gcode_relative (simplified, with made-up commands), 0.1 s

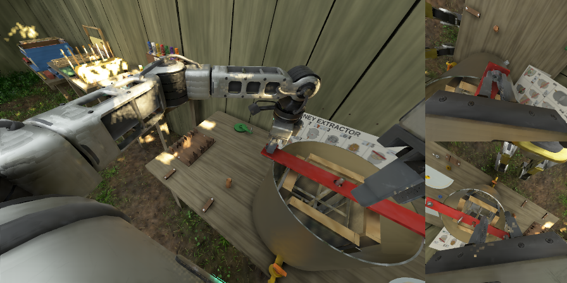R 271 -120 500, 0 0 -100, -51 86 0, 38. L 473 -1 324, 0 0 -100, 100 0 0, 16. Base. Head 26 46. Camera 112 35 668, 62 31 -72, 44 -90 0

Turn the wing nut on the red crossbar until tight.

T2 G91 G1 X-0.3 Y0.3 Z0.0 A0.0 B0.1 C-0.2 S40.4
